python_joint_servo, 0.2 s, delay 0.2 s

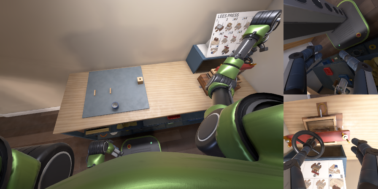R joints 44 58 73 -29 -97 -147, 529 -729 1130, 1 -4 -100, -1 100 -4, 108, tips 0 -64 145, 12 61 147, -12 61 147. L joints -2 -53 135 -1 -74 -130, 109 155 757, -32 -47 -82, 60 57 -56, 44, tips 0 31 146, 12 -30 147, -12 -30 147. Torso joints 577. Base. Head -9 60. Camera 96 -8 1566, 49 -7 -87, -15 -99 0
right.servo_j([0.766, 1.010, 1.282, -0.501, -1.700, -2.568])
right.gripper.move(0.108)
right.move_thumb(0.000, -0.064, 0.145)
right.move_index(0.012, 0.061, 0.147)
right.move_middle(-0.012, 0.061, 0.147)
left.servo_j([-0.030, -0.924, 2.362, -0.010, -1.296, -2.276])
left.gripper.move(0.044)
left.move_thumb(0.000, 0.031, 0.146)
left.move_index(0.012, -0.030, 0.147)
left.move_middle(-0.012, -0.030, 0.147)
torso.move(0.577)
base.move(0.000, 0.000, 0.000)
head.move(-0.148, 1.049)

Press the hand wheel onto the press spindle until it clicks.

right.servo_j([0.815, 1.122, 1.088, -0.449, -1.651, -2.563])
right.gripper.move(0.099)
right.move_thumb(0.000, -0.055, 0.148)
right.move_middle(-0.012, 0.062, 0.147)
left.servo_j([-0.030, -0.924, 2.364, -0.010, -1.297, -2.276])
left.move_index(0.012, -0.030, 0.146)
left.move_middle(-0.012, -0.030, 0.146)
